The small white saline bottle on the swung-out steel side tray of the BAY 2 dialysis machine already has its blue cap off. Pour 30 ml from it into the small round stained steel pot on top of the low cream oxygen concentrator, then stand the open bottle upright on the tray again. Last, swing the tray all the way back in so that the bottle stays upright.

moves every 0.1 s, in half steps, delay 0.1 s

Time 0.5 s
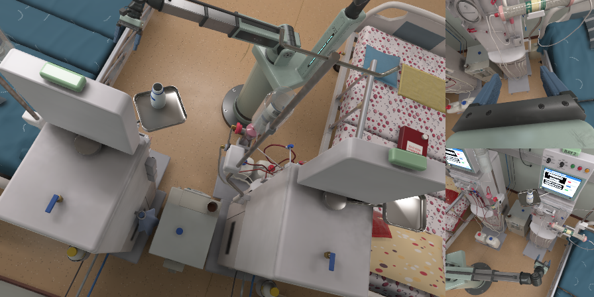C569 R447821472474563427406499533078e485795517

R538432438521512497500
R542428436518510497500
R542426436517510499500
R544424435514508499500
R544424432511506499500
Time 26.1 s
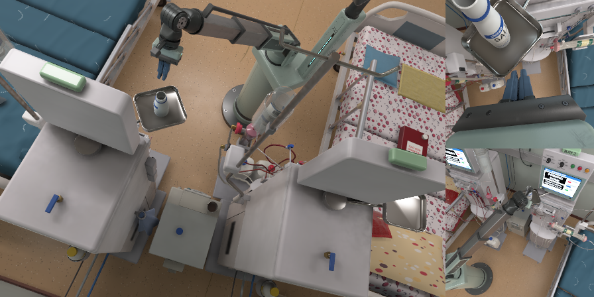C569 R493755398487591461404499529002e518718433

R499554502508498497500
R502546494504500498500
R501526496
R501512498
hold
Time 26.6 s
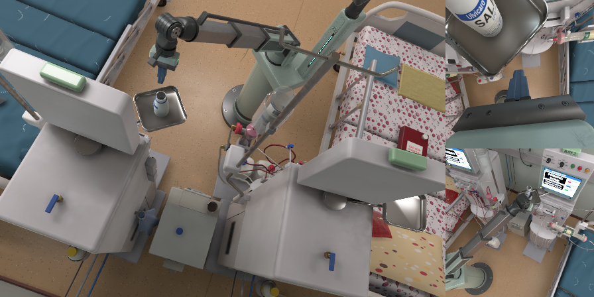C569 R492765399491594467404500527000e514726430

hold
R500500497
R504500490
R509500481
R514500472
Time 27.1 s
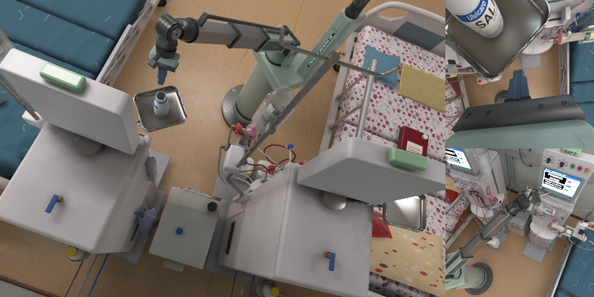C569 R493765398491594467404500527000e515726429

R519500466
R527500460497500500500
R538500451
R542500443
R544500438497500500500
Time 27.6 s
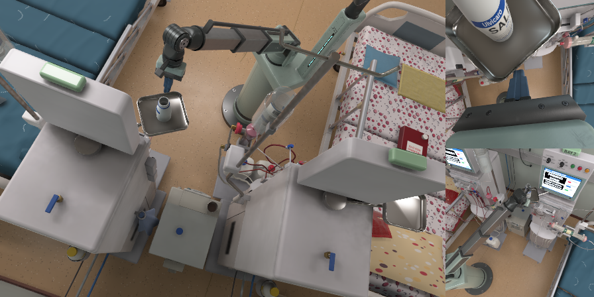C569 R500765389490594466404500527000e520726422

R544500432
R542500431496498502500
R539500428
R536500428496500499500
R532500427496500499500
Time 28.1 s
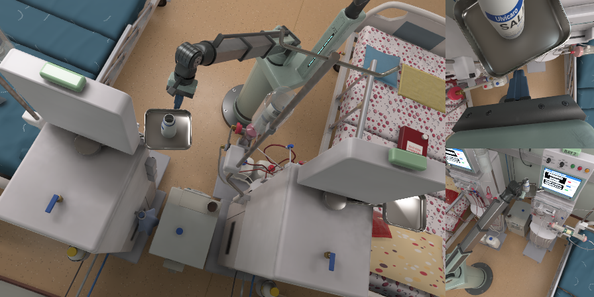C569 R509765372489593465404499527000e529727408

R532500424
R527498423
R523498422497498500500
R518498425
R514500430494500500500
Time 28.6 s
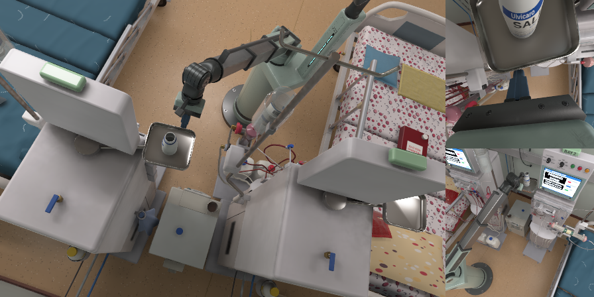C569 R516765354489592463404499527000e535726392

R509500444
R507500456
R503500466
R502500473
hold
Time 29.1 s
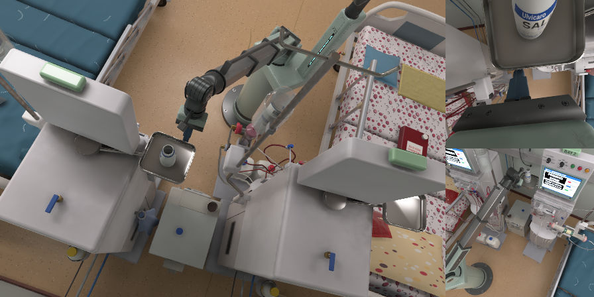C569 R518765343489592462404500527000e537726381

hold
R503496497
R506490511497498500540
R514478539497498500540
R520468565497500500540
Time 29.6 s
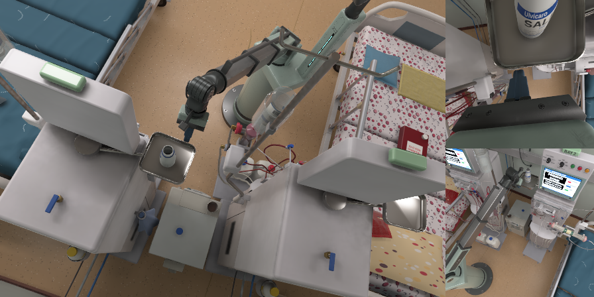C569 R519764345489592462404500527000e538726382

R525458581500500500540
R528452583500500500540
R526456573500500500540
R521464558500500500540
R511476539500500500540
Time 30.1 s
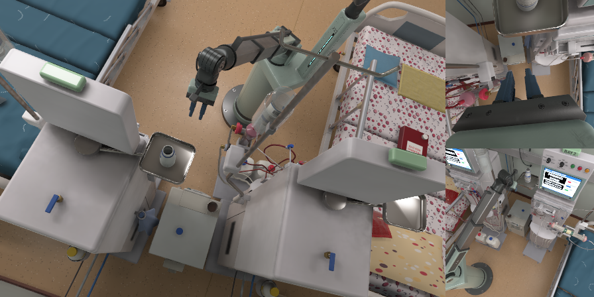C569 R526753364489592461404500527029e544717399

R507482525500500500534
R504494511
hold
hold
hold
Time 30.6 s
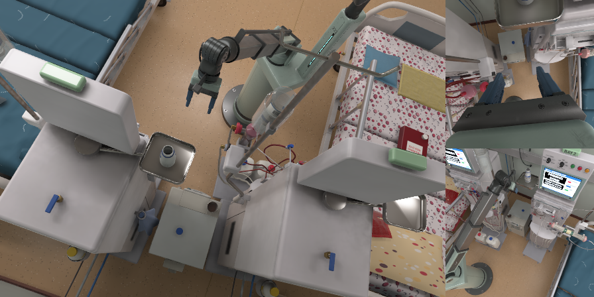C569 R527750368489592461404500527068e546714405

hold
hold
hold
hold
hold
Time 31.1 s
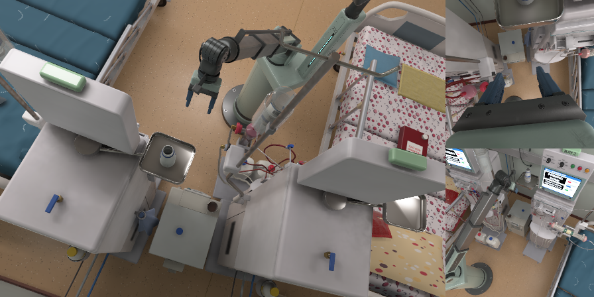C569 R527750368489592461404500527068e546714405

hold
hold
hold
hold
hold
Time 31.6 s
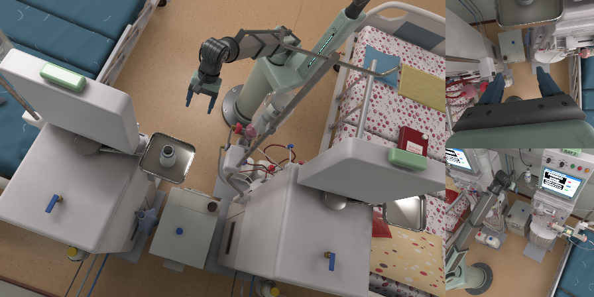C569 R527750368489592461404500527068e546714405

hold
hold
hold
hold
hold
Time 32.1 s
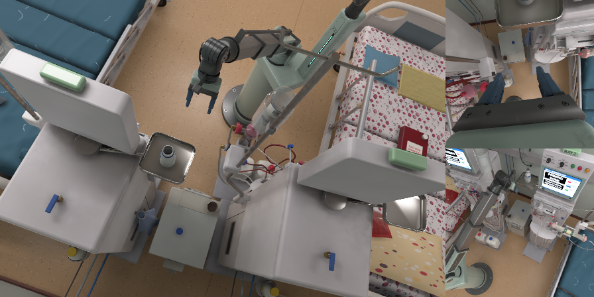C569 R527750368489592461404500527068e546714405

done
